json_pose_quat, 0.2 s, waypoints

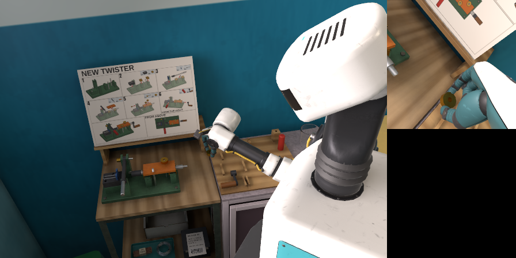R 480 -440 102, -1 1 -100, 87 -50 -1, 11, tips 15 29 124, 15 66 125, 7 45 63, -10 42 56, -22 42 51. Base. Camera -39 363 911, 48 -65 -59, -83 -55 -7
{"arm": {"position": [0.480, -0.440, 0.102], "rotation": [0.008, -0.865, -0.502, 0.002], "gripper": 0.011, "thumb": [0.015, 0.029, 0.124], "index": [0.015, 0.066, 0.125], "middle": [0.007, 0.045, 0.063], "ring": [-0.010, 0.042, 0.056], "little": [-0.022, 0.042, 0.051]}, "base": [0.000, 0.000, 0.000]}

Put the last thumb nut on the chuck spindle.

{"arm": {"position": [0.550, -0.346, 0.132], "rotation": [0.007, -0.757, -0.654, 0.000], "gripper": 0.000, "thumb": [0.016, 0.041, 0.121], "index": [0.017, 0.054, 0.122], "ring": [-0.010, 0.041, 0.057], "little": [-0.021, 0.041, 0.051]}}
